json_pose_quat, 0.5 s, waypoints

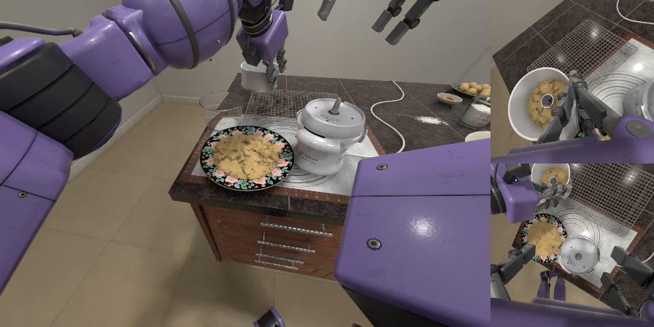R 399 -443 1216, 29 7 -96, -46 -86 -20, 128. L 584 -437 1091, 21 -61 -76, -96 -26 -6, 5. Camera 194 -47 1262, 56 -40 -72, -58 -81 0
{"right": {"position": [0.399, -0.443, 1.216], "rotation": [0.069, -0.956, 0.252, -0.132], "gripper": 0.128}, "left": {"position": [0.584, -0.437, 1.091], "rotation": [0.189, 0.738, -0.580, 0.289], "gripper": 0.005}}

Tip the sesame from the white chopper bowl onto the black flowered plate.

{"left": {"position": [0.578, -0.431, 1.099], "rotation": [0.189, 0.737, -0.581, 0.288], "gripper": 0.000}}
